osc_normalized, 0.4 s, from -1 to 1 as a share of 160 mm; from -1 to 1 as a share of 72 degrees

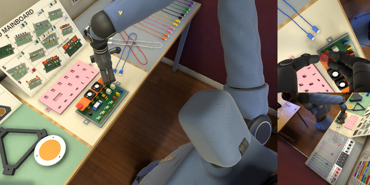R 628 37 808, 0 -1 -100, -98 21 0, 22, tips 0 -23 158, 15 22 160, -15 22 160. Base. Camera 72 258 1618, 41 -31 -85, -57 -82 3

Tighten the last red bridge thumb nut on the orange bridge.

[-0.005, 0.007, -0.002, 0.004, 0.006, 0.600, 0.71, 0.000, 0.000, 0.000, 0.000, 0.000, 0.000, 0.000, 0.000, 0.000, 0.000, 0.000, 0.000]
